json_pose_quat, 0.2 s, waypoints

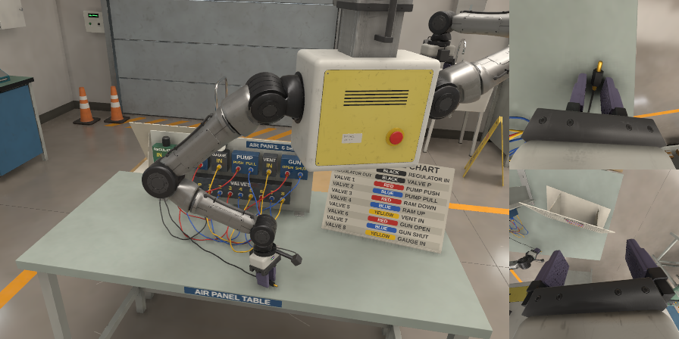R 326 -402 564, 0 0 -100, 0 -100 0, 94. L 0 219 14, -7 -7 -100, -72 69 0, 26. Base. Camera -918 419 828, 89 -15 -43, -15 -99 3
{"right": {"position": [0.326, -0.402, 0.564], "rotation": [0.000, 1.000, -0.001, 0.000], "gripper": 0.094}, "left": {"position": [0.000, 0.219, 0.014], "rotation": [0.046, 0.392, -0.918, 0.020], "gripper": 0.026}, "base": [0.000, 0.000, 0.000]}

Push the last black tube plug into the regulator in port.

{"left": {"position": [0.000, 0.219, 0.011], "rotation": [0.047, 0.389, -0.920, 0.020], "gripper": 0.000}}
